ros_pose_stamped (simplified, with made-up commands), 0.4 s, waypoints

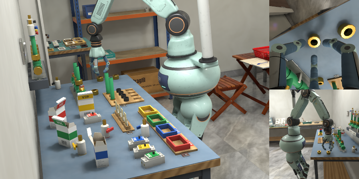R 399 -234 57, 0 -1 -100, -58 81 -1, 45, tips 0 -31 147, 26 16 146, -26 15 146. Base. Camera 714 1767 574, -24 -92 -30, -96 27 -8
pose: {position: {x: 0.3989, y: -0.2341, z: 0.0568}, orientation: {x: 0.305, y: -0.952, z: 0.003, w: 0.001}}
gripper: {position: 0.0455}
thumb: {thumb_x: 0.0000, thumb_y: -0.0309, thumb_z: 0.1465}
index: {index_x: 0.0265, index_y: 0.0157, index_z: 0.1463}
middle: {middle_x: -0.0265, middle_y: 0.0153, middle_z: 0.1464}
base: {forward: 0.0000, left: 0.0000, turn_left: 0.000}

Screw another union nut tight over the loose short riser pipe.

pose: {position: {x: 0.3966, y: -0.2344, z: 0.0207}, orientation: {x: 0.305, y: -0.952, z: 0.003, w: 0.000}}
gripper: {position: 0.0454}
thumb: {thumb_x: 0.0000, thumb_y: -0.0310, thumb_z: 0.1466}
index: {index_x: 0.0265, index_y: 0.0158, index_z: 0.1462}
middle: {middle_x: -0.0265, middle_y: 0.0154, middle_z: 0.1463}
